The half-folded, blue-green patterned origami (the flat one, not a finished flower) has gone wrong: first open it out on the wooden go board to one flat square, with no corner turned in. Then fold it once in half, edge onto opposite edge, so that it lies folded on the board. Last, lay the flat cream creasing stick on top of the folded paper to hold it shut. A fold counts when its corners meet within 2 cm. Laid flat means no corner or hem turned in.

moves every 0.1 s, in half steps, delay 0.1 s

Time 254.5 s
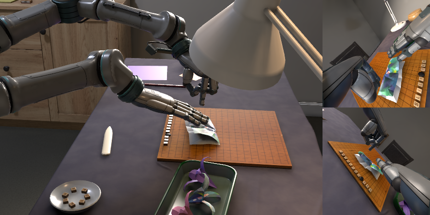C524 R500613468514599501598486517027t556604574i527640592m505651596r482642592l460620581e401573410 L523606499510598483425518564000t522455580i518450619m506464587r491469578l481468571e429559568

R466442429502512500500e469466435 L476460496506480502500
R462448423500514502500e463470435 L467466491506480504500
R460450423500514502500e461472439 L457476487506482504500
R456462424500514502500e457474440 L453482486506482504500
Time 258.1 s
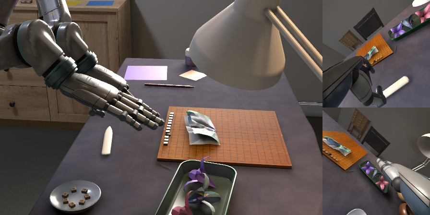C524 R473592426513599499598487489027t556604574i527640592m505651596r482642592l460620581e374559375 L467611479501600500400501495019t517479605i517426605m506464587r492469578l481468571e409520547

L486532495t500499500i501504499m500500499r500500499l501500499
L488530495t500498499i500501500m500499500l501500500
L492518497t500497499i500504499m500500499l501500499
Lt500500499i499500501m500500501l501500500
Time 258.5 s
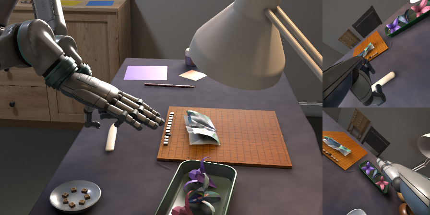C524 R473592426513599499598487489027t556604574i527640592m505651596r482642592l460620581e374559375 L464617478500600500400500495016t517477604i517429605m506464586r492469578l482468570e411519542

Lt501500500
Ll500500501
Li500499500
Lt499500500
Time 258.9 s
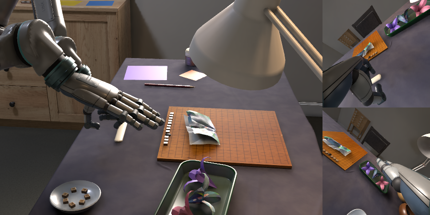C524 R473592426513599499598486489027t556604574i527640592m505651596r482642592l460620581e374559375 L464617478500600500400500495015t518476604i517429606m506464587r492469578l482468570e411519542

Lt499500500
hold
L502500504
L512504525500504500500
L522508550500510500500e503522560
L527510562500512500500e502532576
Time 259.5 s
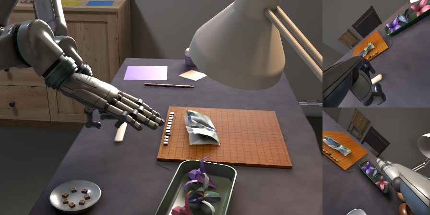C524 R473592426513599499598486489027t556604574i527640592m505651596r482642592l460620581e374559375 L465617480500600500400500496015t517476604i517429606m506464587r492469578l481468571e411520544

L527512562500512500500
L520522548
L512532529502502500500
L507524515
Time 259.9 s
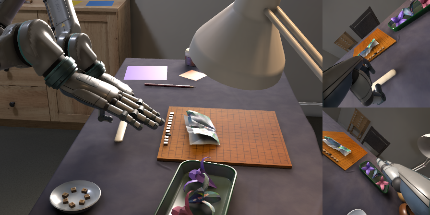C524 R473592426514599499598486489027t556604574i527640592m505651596r482642592l460620581e374559375 L471621492500600499400500504015t517476604i517429606m506464587r492469578l481468571e411526558

hold
hold
L498500500
hold
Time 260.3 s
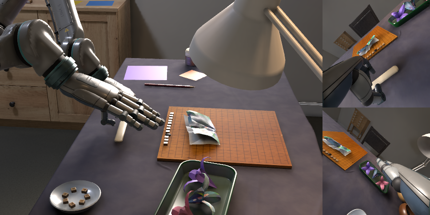C524 R473592426513599499598486489027t556604574i527640592m505651596r482642592l460620581e374559375 L472624494500600500400500504015t517476604i517429606m506464587r492469578l481468571e412527559

hold
L500508500
L500516500
L502516500
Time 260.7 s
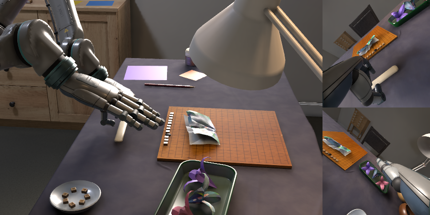C524 R473592426513599499598486489027t556604574i527640592m505651596r482642592l460620581e374559375 L471624494500600500400500504015t517476604i517429606m506464587r492469578l481468571e413528559

L502512500
hold
hold
Lt501495500i501505500
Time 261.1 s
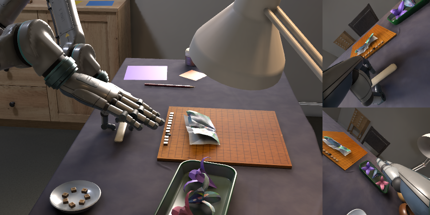C524 R473592426513599499598486489027t556604574i527640592m505651596r482642592l460620581e374559375 L472627494500600500400500504015t517476604i517429605m506464587r492469578l481468571e414528558

hold
Li500505500
Lt500498500i500505499
Li500505499
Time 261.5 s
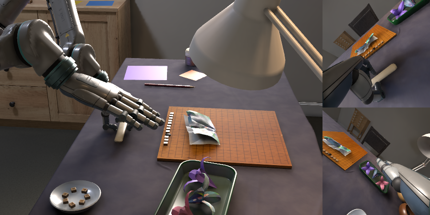C524 R473592426513599499598487489027t556604574i527640592m505651596r482642592l460620581e374559375 L472627494500600500400500504008t518471604i518434605m506464587r492469578l481468571e414528558

Lt500498500i501505499
Lt500497500i501505499
Lt500496500i501505499
Lt500496500i501505499
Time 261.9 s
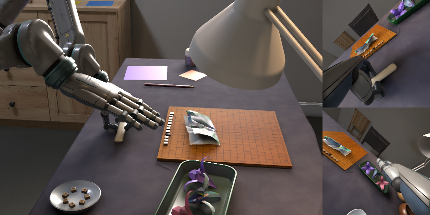C524 R473592426513599499598487489027t556604574i527640592m505651596r482642592l460620581e374559375 L472627494500600500400500504002t518469604i519440604m506464587r492469578l481468571e414528558

Lt500500499i500501499
L500502500t500498498i500503498m500501497r500500498l501500498
Lt500497498i500504498m500502496r500501496l502501496
Lt501496498m500502496r500501496
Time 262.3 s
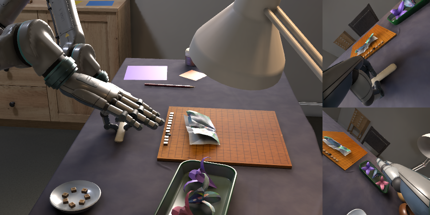C524 R473592426513599499598486489027t556604574i527640592m505651596r482642592l460620581e374559375 L472627494500600500400500504001t517468604i519441604m506464587r492469577l482468570e414528558

Lm500502496r500501496l502501496
Lt500497498i501505498m500502496r500501496l502500496
Lm500502496r500501496l501500496
Lm501501496r500501496l501500497
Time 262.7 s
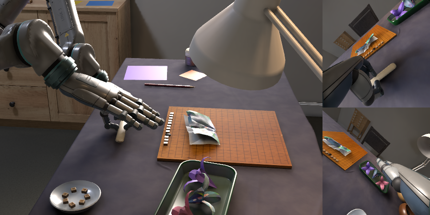C524 R473592426514599499598486489027t556604574i527640592m505651596r482642592l460620581e374559375 L472627494500600500400500504000t518466604i519441604m506467581r492470572l483469564e414528558

Lm501501496r500501496l501500497
Lm500501496r500501496
hold
Lm500500498r500500497l500500499
Lt500499499i501504498r500500498
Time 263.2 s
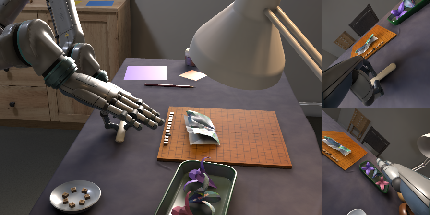C524 R473592426514599499598486489027t556604574i527640592m505651596r482642592l460620581e374559375 L472626494500600500400500504000t518466604i519440604m507469575r492472568l483469560e414528558

Li500501499m500499500r499500500
Lt500501500i500499500m500500501r500500501l500500501
L500504500t500504502i499497501
Lt500506501i499495501
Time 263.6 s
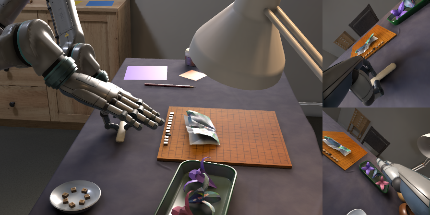C524 R473592426513599499598486489027t556604574i527640592m505651596r482642592l460620581e374559375 L472627494500600500400500504000t518467604i519440604m507468575r492471568l483470560e414528558

Lt499509500i498488501m500499503r500500503l500499504
Lt499506500r499499506l500499505
Lt499503499i499491500m499497506r499498506
Lm499497508r499498505
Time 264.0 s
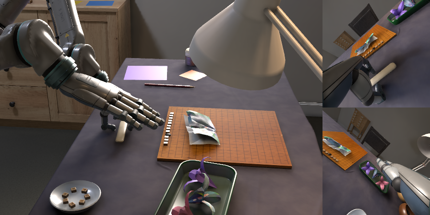C524 R473592426513599499598486489027t556604574i527640592m505651596r482642592l460620581e374559375 L471627494500600500400500504012t517475605i517430605m507467578r492471571l483469563e414528558

Li500498500m499497507r500499503l500500502
Lm500499503r500499503l500499506
Li500501501m500499502
hold
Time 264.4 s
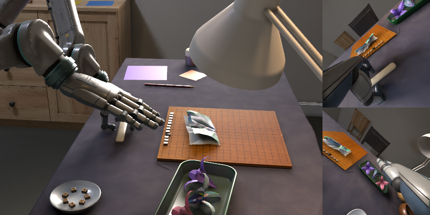C524 R473592426513599499598486489027t556604574i527640592m505651596r482642592l460620581e374559375 L471627494500600500400500504016t517476604i517426605m506464585r491469577l483469567e414528558

Li500502501
Li500502500
Li500503500
hold
L500506500i500502500
L500510500i500502500
hold
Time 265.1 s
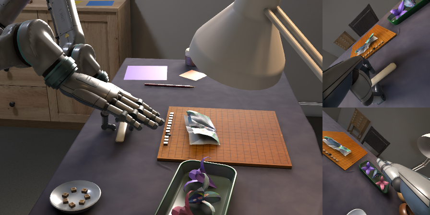C524 R473592426513599499598486489027t556604574i527640592m505651596r482642592l460620581e374559375 L472627494501600500400501504014t517476604i517429605m506464586r491469578l482468570e414528558

hold
hold
Lt501495500i501505500
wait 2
Lt500498500i500504500
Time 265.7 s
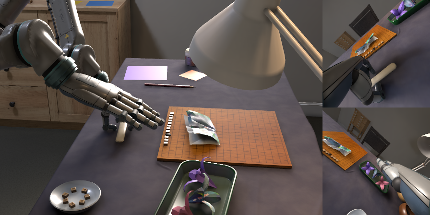C524 R473592426513599499598486489027t556604574i527640592m505651596r482642592l460620581e374559375 L472627494501600500400501504009t518472604i518432604m506464586r491469578l482468570e414528557

hold
Lt499503500i500504501
Li501504501
Lt500503500i500504500
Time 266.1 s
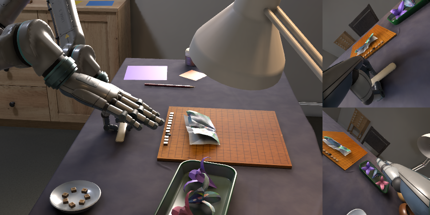C524 R473592426513599499598486489027t556604574i527640592m505651596r482642592l460620581e374559375 L472627493501600500400501504006t517471604i518436604m506464586r491469578l482468570e414528557

Li500504500
Li500504500
Li500504500
Li500504500
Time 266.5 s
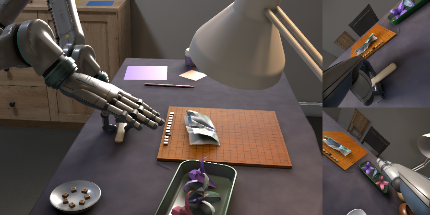C524 R473592426513599499598486489027t556604574i527640592m505651596r482642592l460620581e374559375 L472627494500600500400500504006t517473604i519440603m506464586r491469578l482468570e414528557

Li500504500
Li500500501
Lt500497500i500501499m500500499r500501498l500500499
Lt501495499i501502498m500502496r500501496l501501497
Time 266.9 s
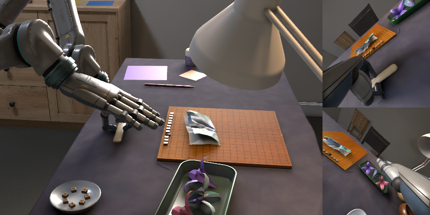C524 R473592426513599499598486489027t556604574i527640592m505651596r482642592l460620581e374559375 L472627494500600500400500504005t517473604i519444603m506464586r491469578l482468570e414528557

Ll501501496
Li501504498m500502496r500501496l501501496
Lt500498499m500502496r500501496l501501496
Lm501501496r500501496l501501496
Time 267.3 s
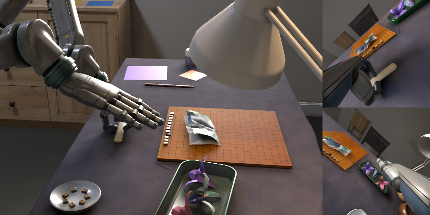C524 R473592426514599499598486489027t556604574i527640592m505651596r482642592l460620581e374559375 L471628494500600500400500504001t518470603i520442603m506466582r491470575l483469566e414528557

Lm501501496r500501496l501500497
Lm500501496r500501496l501500498
Lm500501496r500501496l500499498
hold
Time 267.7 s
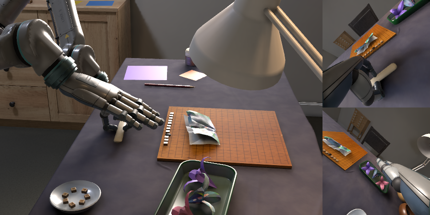C524 R473592426514599499598486489027t556604574i527640592m505651596r482642592l460620581e374559375 L471628494500600500400500504000t518470603i520442603m507467577r492471571l484470561e414528558

Lm500500497r500500496
L500502500
L500494500e497504508
L502488500e495502510
L502482500e492496505
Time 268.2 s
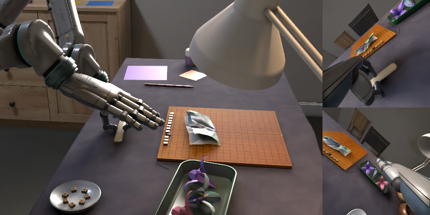C524 R473592426513599499598487489027t556604574i527640592m505651596r482642592l460620581e374559375 L471627494500600500400500504000t518470604i520442603m507468573r492471567l483469559e414529558

L500480500
L500482500
L500486500
hold
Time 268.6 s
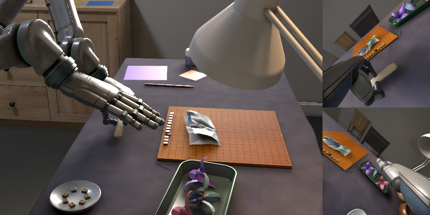C524 R473592426513599499598486489027t556604574i527640592m505651596r482642592l460620581e374559375 L471623494500600500400500504000t518470604i520442603m507468573r492471567l483469559e412528559

hold
hold
L506482498
L514464497
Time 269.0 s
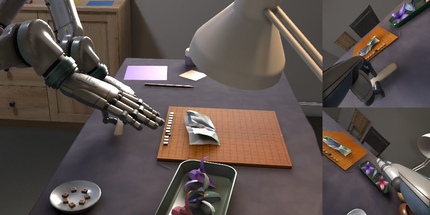C524 R473592426513599499598487489027t556604574i527640592m505651596r482642592l460620581e374559375 L471622494500600500400500504000t518470604i520442603m507468573r492471567l483469559e412527559

L531460494500498500500
L549464492500496500500
L565478487500496500500e526508478
L575490486500496500500e538514473
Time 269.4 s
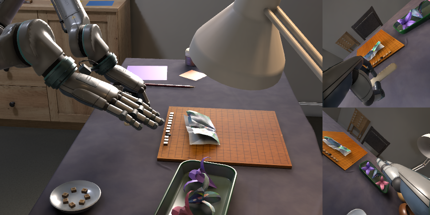C524 R473592426513599499598486489027t556604574i527640592m505651596r482642592l460620581e374559375 L480614492500600500400500502000t518470604i520442603m507468573r492471567l483469559e411526558

L579496486500494500500e541514465
L581496484e541516461
L579496484500494498500e539520463
L579494486498494498500
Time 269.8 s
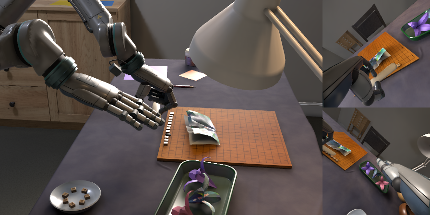C524 R473592426513599499598486489027t556604574i527640592m505651596r482642592l460620581e374559375 L497613489499600501400499499000t518470604i520442603m507468573r492471567l483469559e420529550

L579494486498494498500
L577496486500496498500
L565500489
L553504494
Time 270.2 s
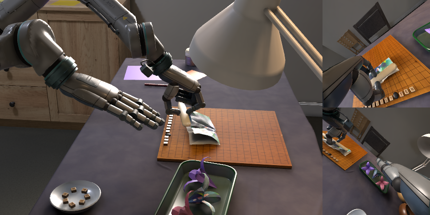C524 R473592426513599499598486489027t556604574i527640592m505651596r482642592l460620581e374559375 L512612486500600500400500495000t518470604i520442603m507468573r492471567l483469559e428534541

L536510497
L522512498
L512508499
hold
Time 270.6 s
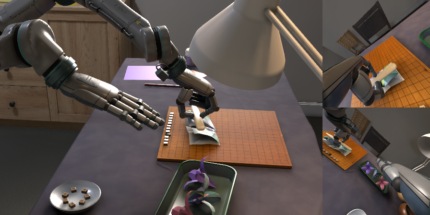C524 R473592426513599499598486489027t556604574i527640592m505651596r482642592l460620581e374559375 L521614485500600500400500495000t518470604i520442603m507468573r492471567l483469559e432539537

hold
hold
L500514500e504508502
L500526500e508512501
L500524500
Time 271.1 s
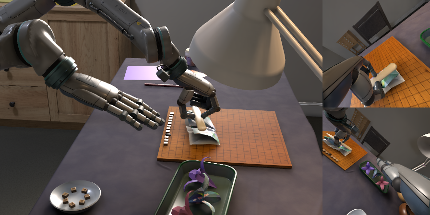C524 R473592426513599499598486489027t556604574i527640592m505651596r482642592l460620581e374560375 L521615484500600500400500495000t518470604i520442603m507468573r492471567l483469559e433540537

L500514500
L498510500
L500510500
L500508500
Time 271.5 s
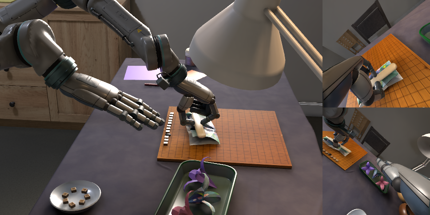C524 R473592426513599499598486489027t556604574i527640592m505651596r482642592l460620581e374559375 L521619484500600500400500495000t518470604i520442603m507468573r492471567l483469559e434541536

L500508500
L500506500
L500506500t498498498r500500497l501500500
hold
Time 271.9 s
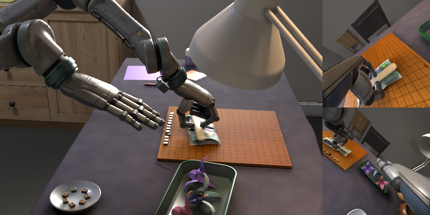C524 R473592426513599499598487489027t556604574i527640592m505651596r482642592l460620581e374559375 L521621485500600500400500495000t518470604i520442603m507468573r492471567l483469559e434542536

hold
hold
L500500500
L500502500t500499499i500504498
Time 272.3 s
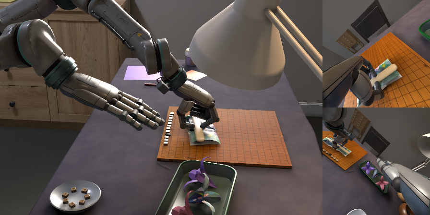C524 R473592426513599499598487489027t556604574i527640592m505651596r482642592l460620581e374559375 L521621485500600500400500495000t517470604i520442604m507468573r492471566l483469558e434542536

L500504500i500501500r500500499
Lt500501500i500499500r500500501l500500501
Lt500503500i500497500r499500500l500500501
Lt499506500i500495500r500500499l501500500
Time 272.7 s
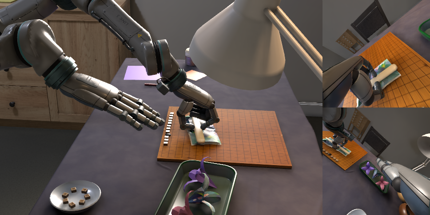C524 R473592426513599499598487489027t556604574i527640592m505651596r482642592l460620581e374559375 L521622485500600500400500495000t517470604i519442604m507468573r492471567l483469558e434542536

Lt499508502i498488502m500499506r500500503l499499504
Lt500503500m500498509r500500505l499500508
Lm500497510r499498509l499500505
Lm499497508r499498505l500500506
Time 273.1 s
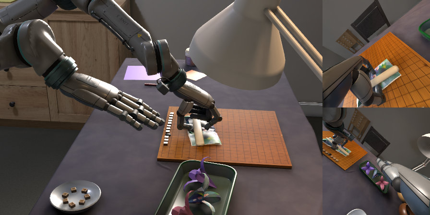C524 R473592426513599499598487489027t556604574i527640592m505651596r482642592l460620581e374559375 L521622485500600500400500495014t517477605i518430606m507466580r492471571l482469564e434542536

Lr500498505l501500505
Lt500499500r500499503l500499505
hold
L500498500
L500492500l500499501
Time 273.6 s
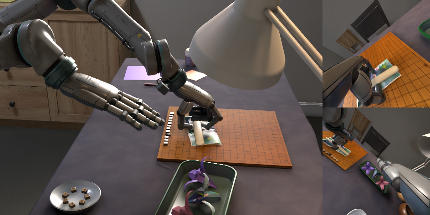C524 R473592426513599499598487489027t556604574i527640592m505651596r482642592l460620581e374559375 L521622485500600500400500495014t517476604i517429606m506464586r491469578l482468569e434542536

L500482500m500500501
L500468500
L500454500l500500501
L500434500e489486511
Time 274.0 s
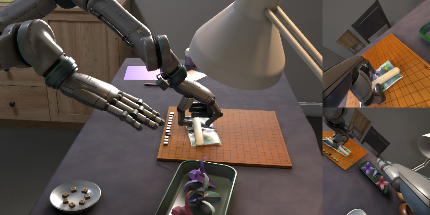C524 R473592426513599499598487489027t556604574i527640592m505651596r482642592l460620581e374559375 L521618485500600500400500495014t517475604i517429606m506464587r491469578l482468570e433540536

L500418504e487484517
L498414530500498502500e480482530
L497420558
L496448574
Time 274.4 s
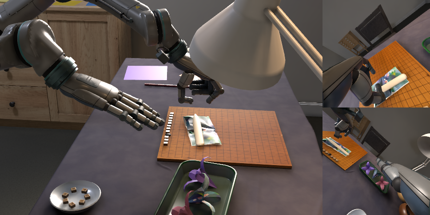C524 R473592426513599499598487489027t556604574i527640592m505651596r482642592l460620581e374559375 L521601487500600500400500494014t517475604i517429606m506464587r491469578l482468570e430537540

L496472580
L494484582
L496484582e479512563
L494484580
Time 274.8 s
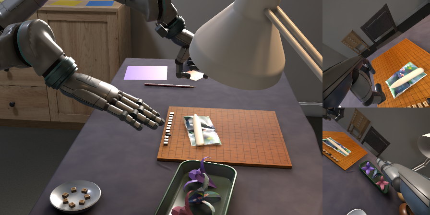C524 R473592426513599499598486489027t556604574i527640592m505651596r482642592l460620581e374560375 L520593502500600500400500494014t517475604i517429606m506464587r491469578l482468570e424535553

L494484582
L494484582
L496484576
L498490548
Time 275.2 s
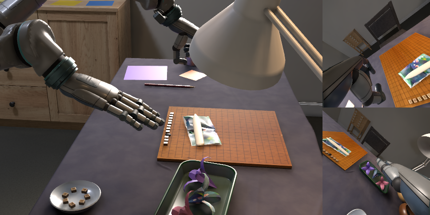C524 R473592426513599499598486489027t556604574i527640592m505651596r482642592l460620581e374559375 L519589521500600500400500494014t517475604i517429606m506464587r491469578l482468570e419539565

L499496516
hold
hold
hold
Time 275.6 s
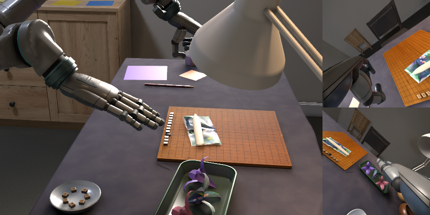C524 R473592426513599499598487489027t556604574i527640592m505651596r482642592l460620581e374559375 L519588528500600500400500494014t517475604i517429606m506464587r491469578l482468570e417540568

hold
hold
hold
hold
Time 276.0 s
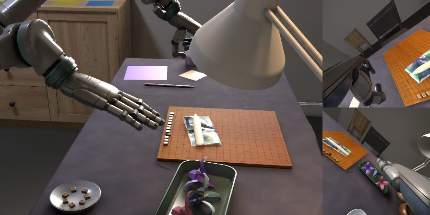C524 R473592426513599499598487489027t556604574i527640592m505651596r482642592l460620581e374559375 L519588528500600500400500494014t517475604i517429606m506464587r491469578l482468570e417540568

hold
hold
hold
hold
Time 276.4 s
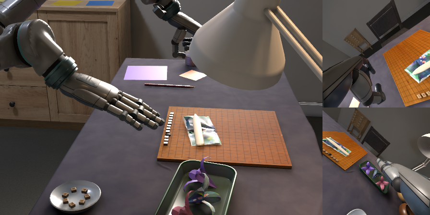C524 R473592426513599499598486489027t556604574i527640592m505651596r482642592l460620581e374559375 L519588528500600500400500494014t517475604i517429606m506464587r491469578l482468570e417540568

done
